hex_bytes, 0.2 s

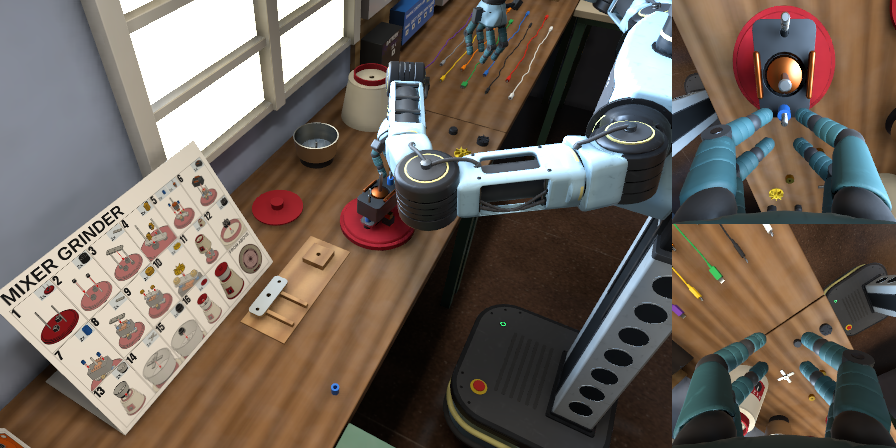R 382 614 1255, 0 100 0, 44 0 -90, 36, tips 19 -26 131, 19 26 131, -19 26 131, -19 -26 131. L 128 697 865, 0 100 0, -77 0 64, 22, tips 19 19 131, 19 -19 131, -19 -19 131, -19 19 131. Base. Camera 815, 0 70 71, 100 0 0

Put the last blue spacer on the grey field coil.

800800800800800800ADF8008008008008008008008008008008008008557D56D0803801848CC7800800800800800800800800800800800800800800800
